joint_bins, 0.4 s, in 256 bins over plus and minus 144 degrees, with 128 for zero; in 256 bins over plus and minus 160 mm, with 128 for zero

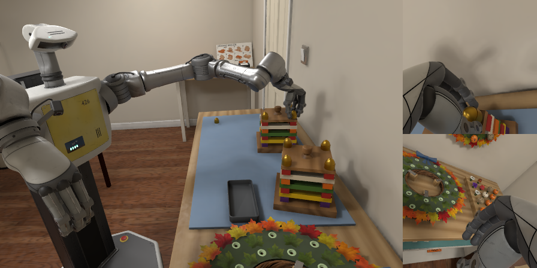R joints 94 95 -71 114 -96 76 -127, 544 -342 260, 0 0 -100, 98 -17 0, 30, tips 15 28 134, 25 73 135, 7 74 135, -11 74 132. L joints 80 65 -74 80 60 -86 88, 773 475 171, -1 0 -100, -57 -82 0, 19, tips 16 -32 134, 25 -68 135, 6 -68 135, -11 -64 132. Torso joints 651. Base. Camera 928 -536 558, -46 79 -42, 88 47 -8

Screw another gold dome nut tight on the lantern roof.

128 128 128 128 128 128 128 74 128 128 128 128 128 128 128 128 128 128 128 128 125 135 132 129 143 150 84 9 128 124 127 128 130 127 128 129 128 128 128 128 127 128 128 128
